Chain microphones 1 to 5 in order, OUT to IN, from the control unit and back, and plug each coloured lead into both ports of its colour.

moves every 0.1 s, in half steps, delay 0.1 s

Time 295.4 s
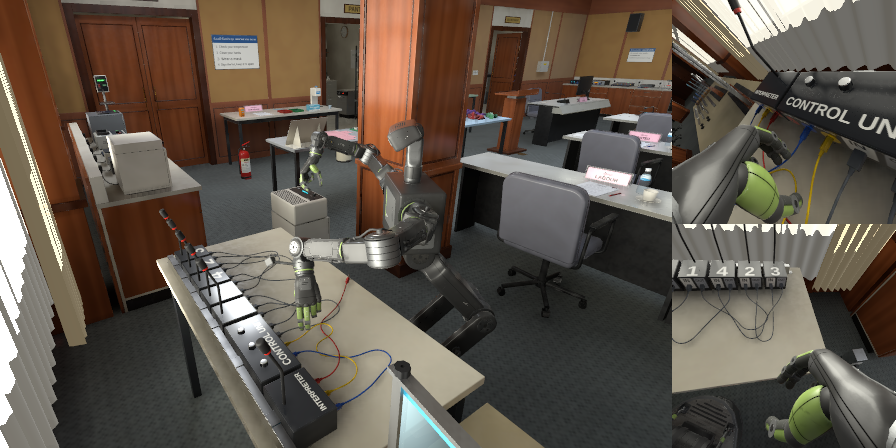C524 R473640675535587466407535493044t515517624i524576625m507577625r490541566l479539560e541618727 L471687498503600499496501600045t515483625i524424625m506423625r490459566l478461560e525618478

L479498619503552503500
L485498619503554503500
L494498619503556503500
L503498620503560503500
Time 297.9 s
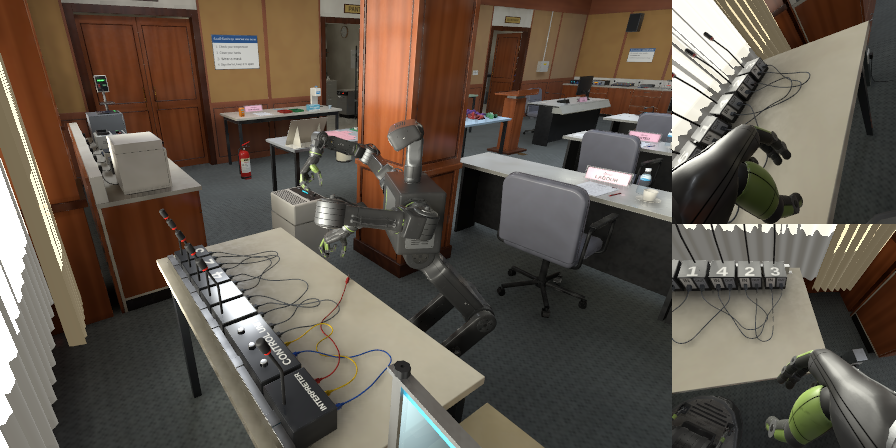C524 R473640676535587466407535493044t515517624i524576625m507577625r490541566l479539560e541618727 L498687596501600504599500485045t515483625i524424625m506423625r490459566l478461560e495613522

hold
hold
B498504500
B492515500
B484528501
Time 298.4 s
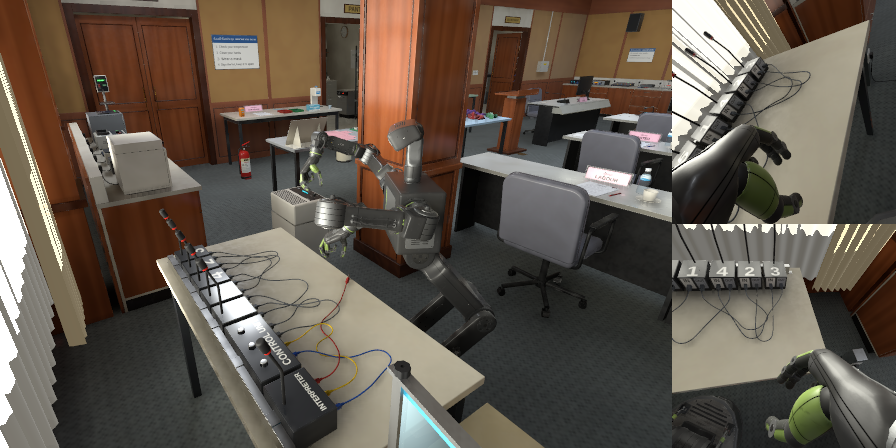C524 R473641676535587466407535493044t515517624i524576625m507577625r490541566l479539560e542618727 L498687596501600504599500485045t515483625i524424625m506423625r490459566l478461560e495613521

B479537501
B479538501
B483531501
B490518501
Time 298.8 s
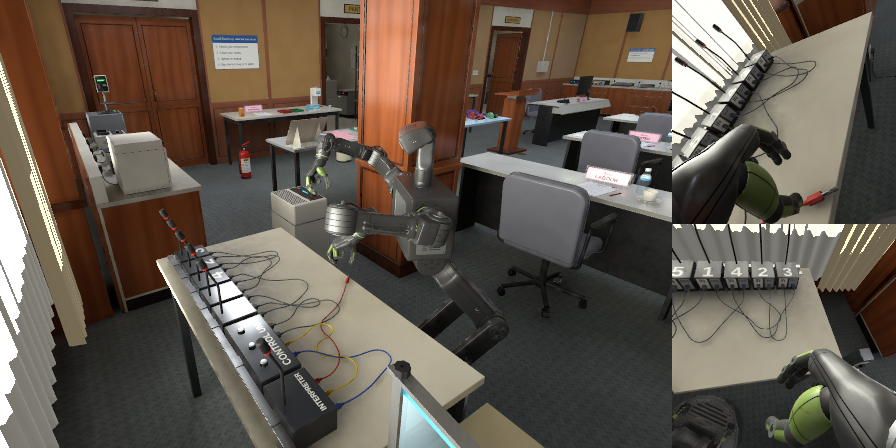C524 R483640660535587466407535493044t515517624i524576625m507577625r490541566l479539560e550618713 L507687581500600504599500485045t515483625i524424625m506423625r490459566l478461560e504613507

hold
hold
hold
hold
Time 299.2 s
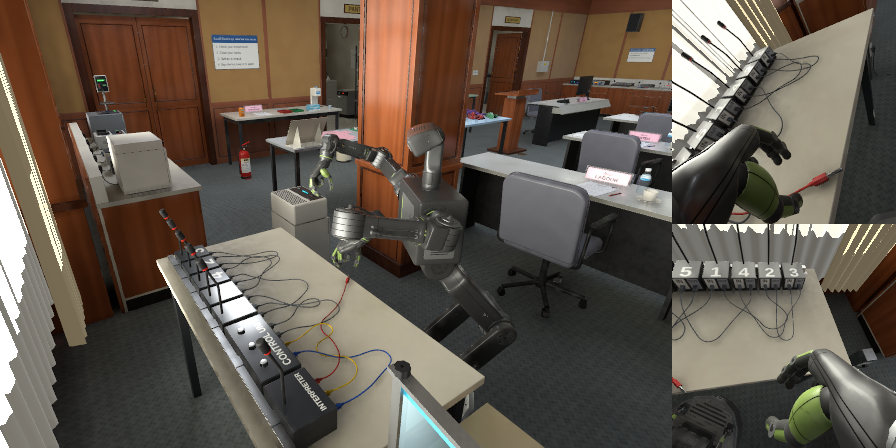C524 R485641658535587466407535493044t515517624i524576625m507577625r490541566l479539560e553618709 L509687578501600504599500485045t515483625i524424625m506423625r490459566l478461560e507613504

hold
hold
hold
hold
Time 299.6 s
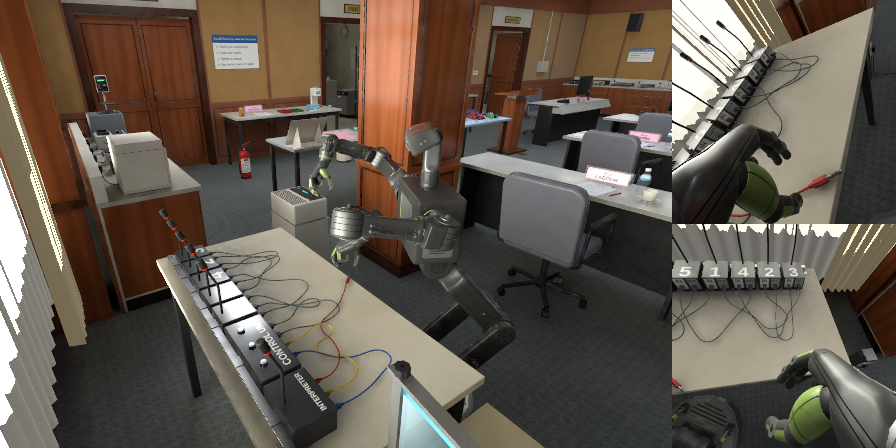C524 R485640657535587466407535493044t515517624i524576625m507577625r490541566l479539560e553618709 L510687577501600504599500485045t515483625i524424625m506423625r490459566l478461560e507613503

hold
L503502500
L504524501
L506548506500502500500
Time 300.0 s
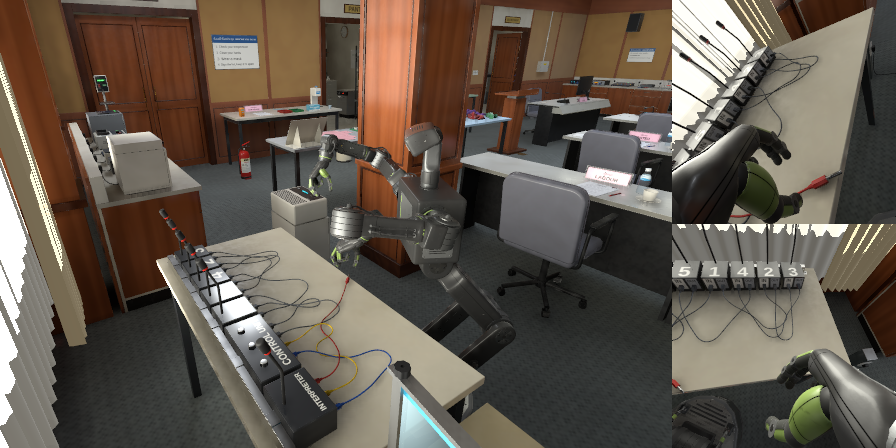C524 R485641657535587466407535493044t515517624i524576625m507577625r490541566l479539560e553618709 L509687578501600504599500485045t515483625i524424625m506423625r490459566l478461560e507613504

L504554507
L504542507500502500500
L503524503
hold
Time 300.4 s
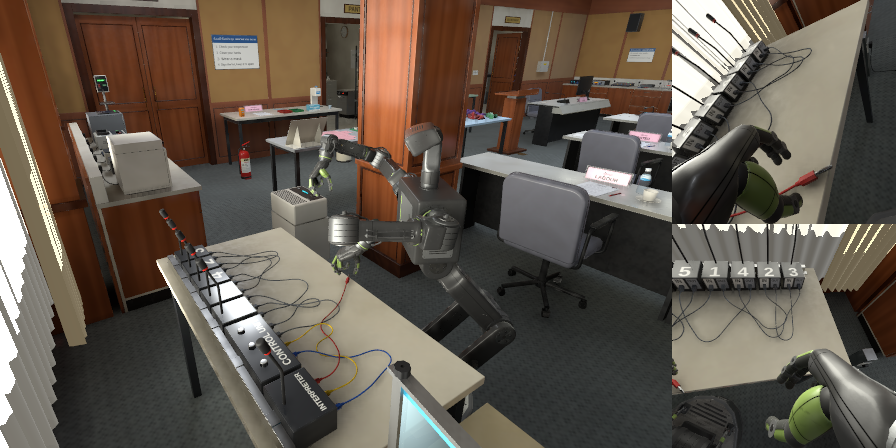C524 R485640657535587466407535493044t515517624i524576625m507577625r490541566l479539560e553618709 L510698579501600504599500484045t515483625i524424625m506423625r490459566l478461560e505621508

hold
hold
hold
hold
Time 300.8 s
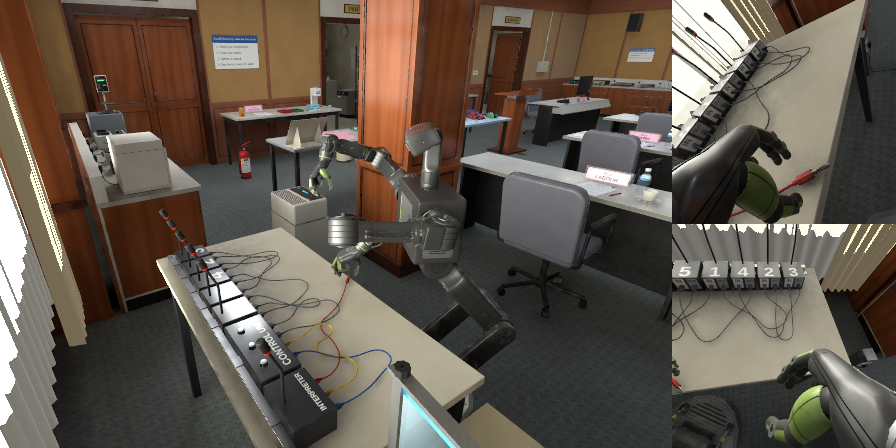C524 R485640657535587466407535493044t515517624i524576625m507577625r490541566l479539560e553618709 L510699579501600504599500484045t515483625i524424625m506423625r490459566l478461560e505621508

L501514501500494500500t500494499i500504500m500505500
L501528504500490500500
L501534504500490500500t500495500i500504500m500505500
L500532503t500497500i500504500m500504500
L500522500501498501500t500497500i500504500m500504500
